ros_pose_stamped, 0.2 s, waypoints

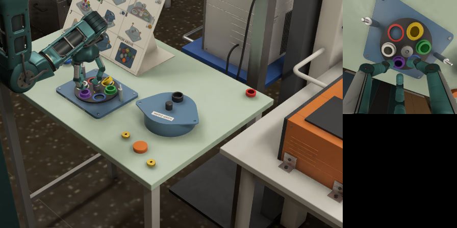R 297 99 950, 0 0 -100, 8 -100 0, 34, tips 0 -24 153, 23 13 153, -22 13 152. Base. Camera -394 -1253 1979, 48 63 -61, 80 -60 1
pose: {position: {x: 0.2969, y: 0.0990, z: 0.9499}, orientation: {x: -0.999, y: -0.042, z: -0.001, w: 0.000}}
gripper: {position: 0.0340}
thumb: {thumb_x: 0.0000, thumb_y: -0.0242, thumb_z: 0.1529}
index: {index_x: 0.0227, index_y: 0.0131, index_z: 0.1530}
middle: {middle_x: -0.0221, middle_y: 0.0127, middle_z: 0.1524}
base: {forward: 0.0000, left: 0.0000, turn_left: 0.000}

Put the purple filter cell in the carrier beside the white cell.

pose: {position: {x: 0.3202, y: 0.1041, z: 0.9650}, orientation: {x: -1.000, y: 0.031, z: -0.001, w: 0.000}}
gripper: {position: 0.0156}
thumb: {thumb_x: 0.0000, thumb_y: -0.0159, thumb_z: 0.1523}
index: {index_x: 0.0143, index_y: 0.0086, index_z: 0.1524}
middle: {middle_x: -0.0145, middle_y: 0.0081, middle_z: 0.1527}
base: {forward: -0.0001, left: 0.0000, turn_left: 0.000}
